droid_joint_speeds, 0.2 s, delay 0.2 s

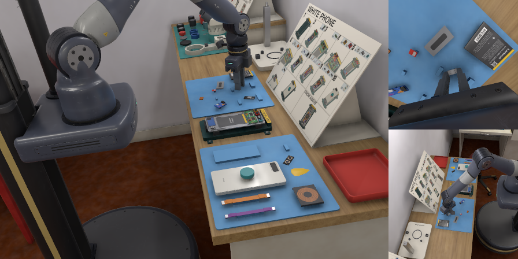R joints -28 62 72 0 45 -115, 529 249 16, 0 1 -100, 61 79 1, 21. Torso joints 505. Base. Camera 316 -914 593, 2 85 -53, 99 -10 -12

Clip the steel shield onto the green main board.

[0.03, -0.21, 0.08, -0.01, 0.12, 0.53, 0.86, 0.000, 0.000, 0.000, 0.00]
